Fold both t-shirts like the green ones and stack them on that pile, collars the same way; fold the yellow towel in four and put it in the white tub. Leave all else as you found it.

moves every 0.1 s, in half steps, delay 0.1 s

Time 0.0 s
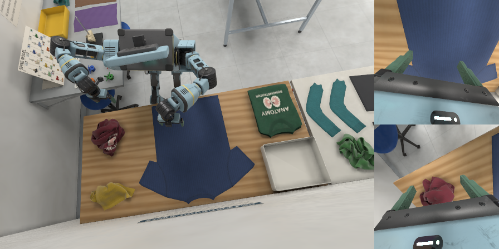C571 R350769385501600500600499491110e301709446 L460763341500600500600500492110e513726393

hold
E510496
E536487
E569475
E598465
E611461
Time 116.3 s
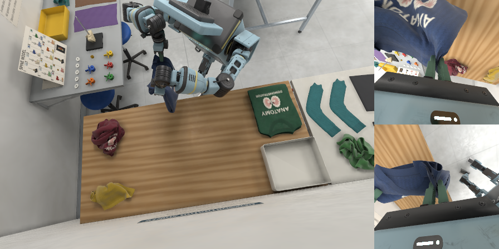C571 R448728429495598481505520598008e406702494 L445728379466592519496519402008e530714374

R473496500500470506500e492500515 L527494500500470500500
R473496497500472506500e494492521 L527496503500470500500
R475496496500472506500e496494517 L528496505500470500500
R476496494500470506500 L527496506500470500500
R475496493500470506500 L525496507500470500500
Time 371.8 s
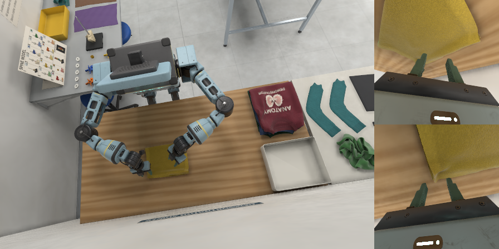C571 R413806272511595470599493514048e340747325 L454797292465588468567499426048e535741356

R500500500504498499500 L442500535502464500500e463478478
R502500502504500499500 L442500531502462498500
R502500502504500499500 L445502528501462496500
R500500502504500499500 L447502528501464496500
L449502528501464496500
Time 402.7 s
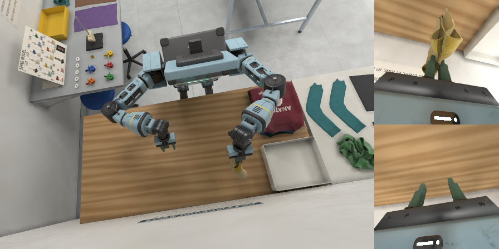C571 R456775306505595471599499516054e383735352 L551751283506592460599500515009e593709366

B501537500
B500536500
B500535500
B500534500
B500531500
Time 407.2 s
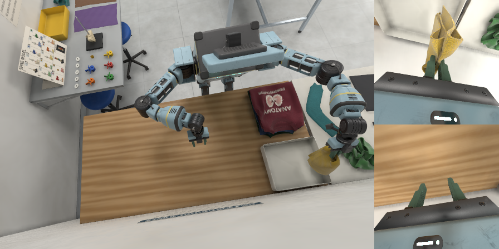C571 R499775312505595470599499516054e426735358 L670759289507589455599500515009e666723390

L514542502501498494500
L504524501
hold
hold
hold
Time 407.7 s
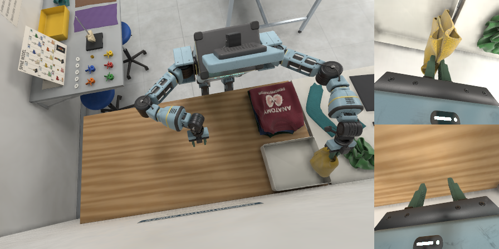C571 R499775312505595471599499516054e426735358 L674769289510589455599497516009e668726391

hold
L500500500500500500500
hold
L500500500
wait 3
L488508500502500498500
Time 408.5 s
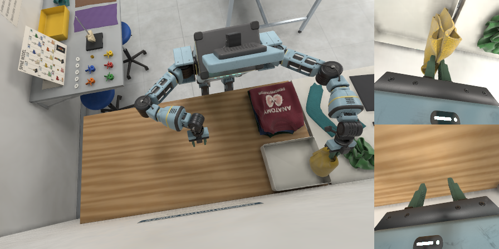C571 R499775312505595470599499516054e426735358 L674769289510589455599497516009e668726391

L476518498505500497500
L462528496505500495500
L452534497505500493500
L448538496
L450538495503498494500
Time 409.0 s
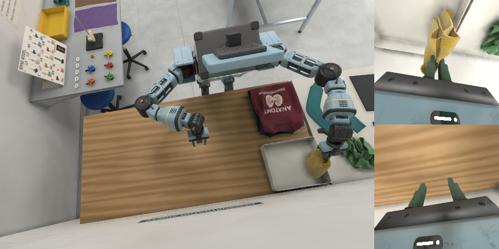C571 R499775312505595471599499516054e426735358 L666774289513590458599493515009e666727388

L452538495e485502482
L452540495503500496500
L454542495503500496500
L454544495503500496500
L455544493502500498500
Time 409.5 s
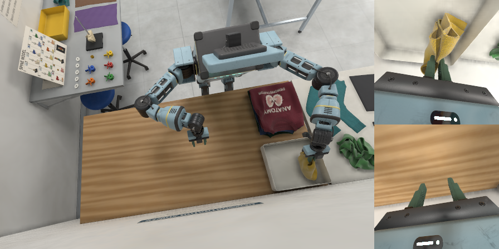C571 R499775312505595470599499516054e426735358 L653785287516590461598489515009e663729384

L455544493502500498500
L455544493
L455544493502500498500e475510478
L455544493
L456542493502498500500
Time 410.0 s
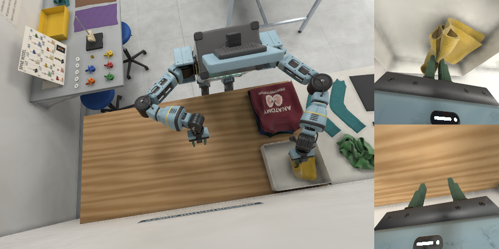C571 R499775312505595470599500516054e426735358 L641797286517591462598488514009e657733378

L466538495
L479522495
L490510499
hold
L500500502
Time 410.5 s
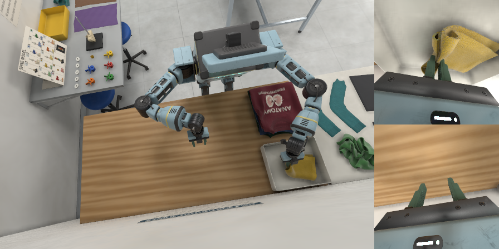C571 R499775312505595471599499516054e426735358 L633805284517591463598488515009e652736374

hold
hold
L496504497
L492510499502500500500
L486514498
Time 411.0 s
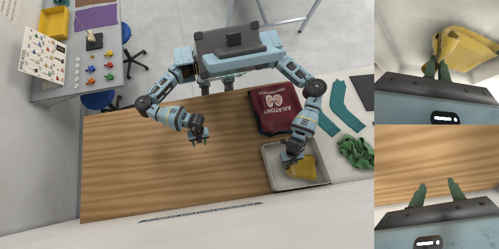C571 R499775312505595470599499516054e426735358 L633806284517591463598488515009e652737374

L482518497502498502500
L480520497
L480518497499500504500
L486514498499500504500
L490510499501500504500
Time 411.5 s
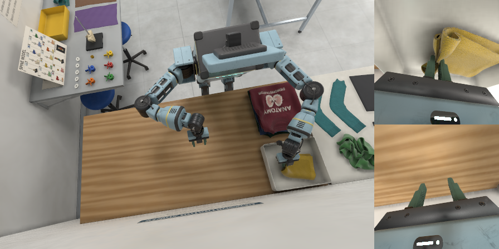C571 R499775312505595470599499516054e426735358 L628810284515592464598490515009e650739372

L494506499
hold
hold
hold
L496500499500500502540
L492500499500500502540
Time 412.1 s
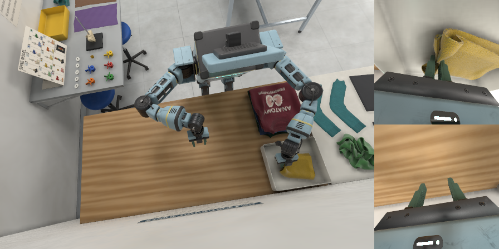C571 R499775312505595470599499516054e426735358 L627811284513593465599492515009e649740371

L490500499499500504540
L488498496499498506525
L488498496499498506500
L486498498499500506500
L488498498e498494500
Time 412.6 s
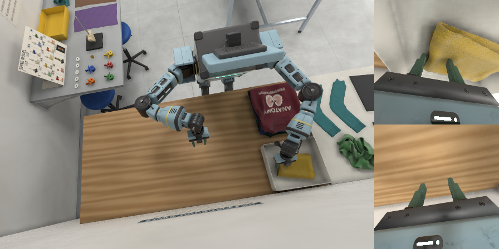C571 R499775312505595470599499516054e426735358 L623811283509593464599496516050e648741371

L492498499498500502500
hold
hold
hold
L499478504502500502510
L499454508501500504500
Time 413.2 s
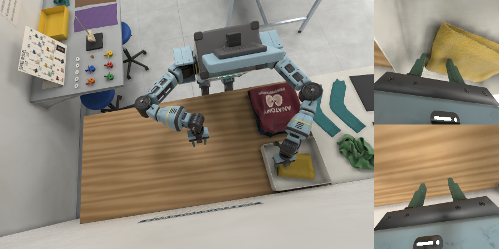C571 R499775312505595470599499516054e426735358 L622811283508593463599498515050e648740371

L498428514
L499414520500500502500e520452517
L498406526e521448521
L500408530e523454524
L499412534e522458528
